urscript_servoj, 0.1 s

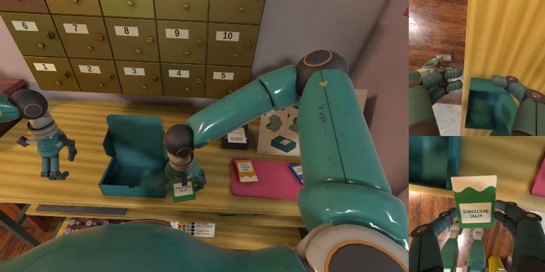R joints 120 46 -104 125 -100 64 8, 392 -56 115, 18 0 -98, 14 -99 2, 65, tips 0 -44 146, 12 39 147, -12 39 147. L joints 101 83 -92 110 -85 71 48, 461 309 132, 0 1 -100, 100 0 0, 46, tips 0 32 130, 12 -31 130, -12 -31 130. Torso joints 435. Base. Camera 19 -77 651, 75 -7 -66, -6 -100 4
servoj([2.0953, 0.8078, -1.8189, 2.1735, -1.7536, 1.1083, 0.1335]) # right
rq_move(123) # right
set_thumb([0.000, -0.044, 0.146]) # right
set_index([0.012, 0.039, 0.147]) # right
set_middle([-0.012, 0.039, 0.147]) # right
servoj([1.7699, 1.4559, -1.5972, 1.9267, -1.4782, 1.2471, 0.8293]) # left
rq_move(162) # left
set_thumb([0.000, 0.032, 0.130]) # left
set_index([0.012, -0.031, 0.130]) # left
set_middle([-0.012, -0.031, 0.130]) # left
set_torso([0.435])
set_base([0.000, 0.000, 0.0000])

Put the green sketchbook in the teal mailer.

servoj([2.1213, 0.6151, -1.7723, 2.0610, -1.7337, 1.1452, 0.3020]) # right
rq_move(153) # right
set_thumb([0.000, -0.032, 0.145]) # right
set_index([0.012, 0.029, 0.146]) # right
set_middle([-0.012, 0.029, 0.145]) # right
